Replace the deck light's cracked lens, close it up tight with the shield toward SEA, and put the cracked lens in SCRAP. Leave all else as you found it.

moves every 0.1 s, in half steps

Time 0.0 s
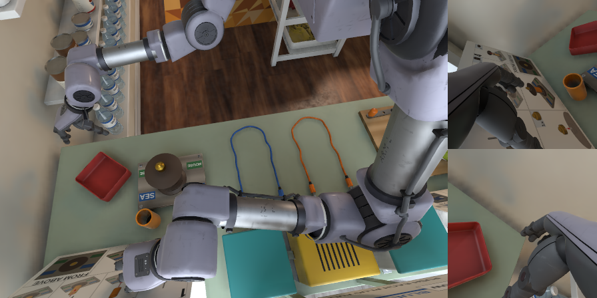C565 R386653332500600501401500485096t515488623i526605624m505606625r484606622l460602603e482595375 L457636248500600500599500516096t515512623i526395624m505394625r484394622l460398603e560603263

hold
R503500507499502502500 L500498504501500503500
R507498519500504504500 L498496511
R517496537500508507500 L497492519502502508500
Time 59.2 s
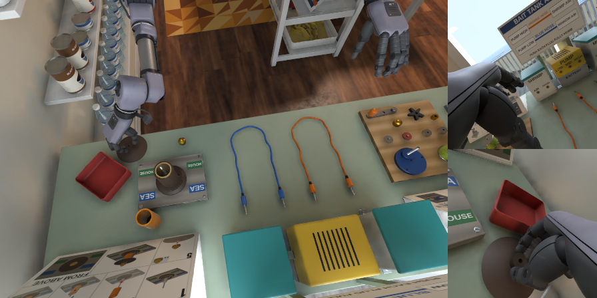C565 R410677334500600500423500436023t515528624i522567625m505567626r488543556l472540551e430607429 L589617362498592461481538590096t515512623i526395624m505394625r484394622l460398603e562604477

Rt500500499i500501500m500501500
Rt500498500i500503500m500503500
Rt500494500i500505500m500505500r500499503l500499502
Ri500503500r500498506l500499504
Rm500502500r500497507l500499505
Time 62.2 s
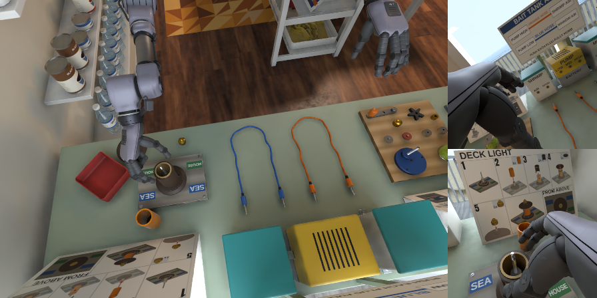C565 R447653304553580471451500413068t515505625i524587626m505587626r489540566l473537559e432607422 L589617362498592461481538590096t515512623i526395624m505394625r484394622l460398603e562604477

R514534492t500502500m500498500
R508518495t501507500i500497500m500496499r500500499l500500499
Rt500501500i500499500m500500499r500500501l500500501
Rm500502500l500500501
Rt500500499i500499500m500498501
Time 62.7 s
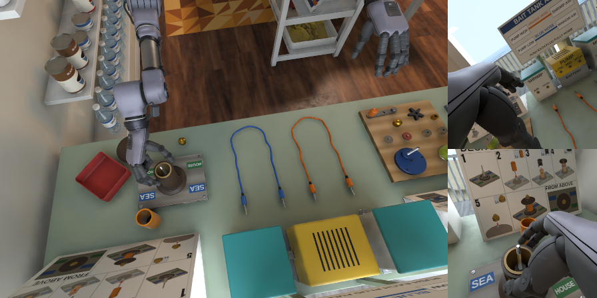C565 R448657303553580471451500413063t515508625i524586626m505586625r489540566l473537560e435608420 L589617362498592461481538590096t515512623i526395624m505394625r484394622l460398603e562604477

Rt500503500i500496500m500495501
Rt500504500m500495500
Rt500505500i500496500m500495500
Rt500504500i500495500m500494500
Rt500499500i500495500m500499500
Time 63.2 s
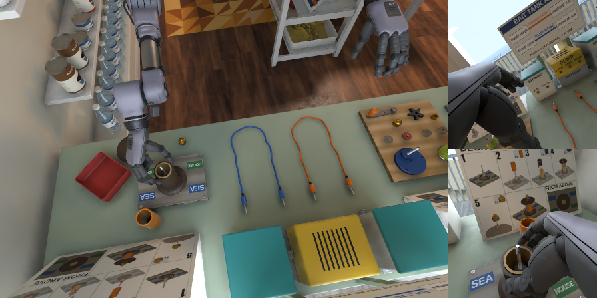C565 R448657304553580471451500413054t515511624i523580626m505580626r489540566l473537560e435608421 L589617362498592461481538590096t515512623i526395624m505394625r484394622l460398603e562604477

Rt500501500i500500499m500499499
Rt500508500i500499500m500497499r500500499l500500499
Rt501515499i500496500m500494499r500500497l500500497
Rt501518498i499493500m500492499
Rt501516498i499492499m500491498r500500497l500500497
Rt501516498i499491499m500490498r500500497l500500498
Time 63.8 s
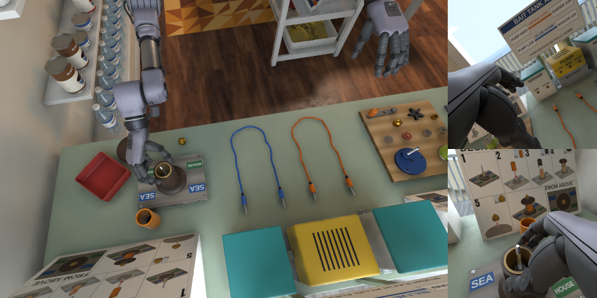C565 R448657304553580471451500413052t515513625i523580626m505580626r489540563l473537557e435608421 L589617362498592461481538590096t515512623i526395624m505394625r484394622l460398603e562604477

Rr500500497l500500498
Rr500500497l500500498
Rr500500497l500500498
R500496500
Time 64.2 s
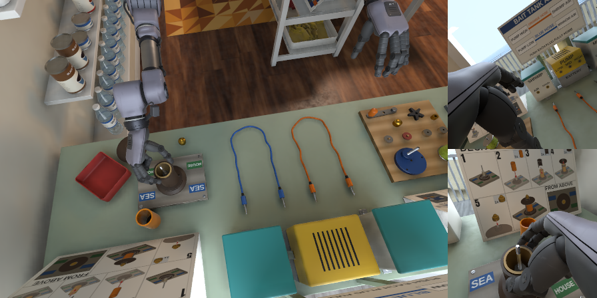C565 R448657304553580471451500413052t515513625i523580626m505580626r489541559l473537554e435608421 L589617362498592461481538590096t515512623i526395624m505394625r484394622l460398603e562604477

R500480500t501517498r500501497l500501498
R498460499
R498434499
R500412500r500501499l500501499
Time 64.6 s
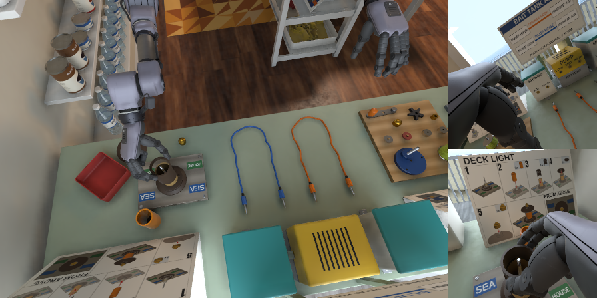C565 R448646304552580470451500413052t515513625i523580626m505580626r488542556l473538552e433608421 L589617362498592461481538590096t515512623i526395624m505394625r484394622l460398603e562604477

R499398502
R497402508500500500500
R492422523500504500500
R485454543500510500500r500501500l500501499
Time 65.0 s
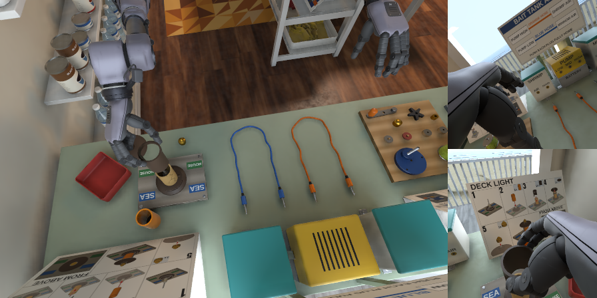C565 R447627307551580469448500414052t515513625i523580626m505580626r488542556l472539552e427606423 L589617362498592461481538590096t515512623i526395624m505394625r484394622l460398603e562604477

R476484568500516500500
R469508590500520500500
R467530597500524500500
R468546591498526499500
